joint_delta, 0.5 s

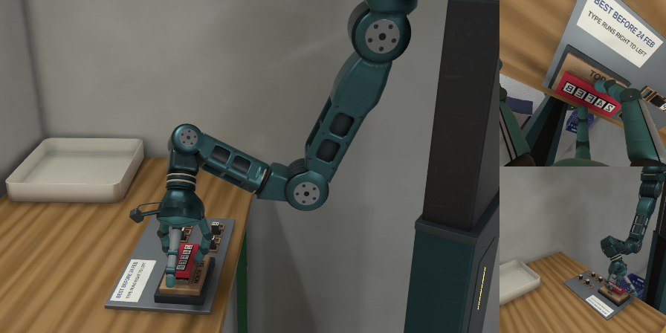R joints -31 15 102 43 -108 111, 367 257 82, 0 1 -100, 46 -89 -1, 101, tips 0 -115 131, 27 15 155, -26 15 155. Torso joints 727. Base. Camera -364 1090 780, 51 -76 -41, -83 -56 -1

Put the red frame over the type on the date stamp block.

R500494484495516485485t500499499i490494497m510494497 B500500500
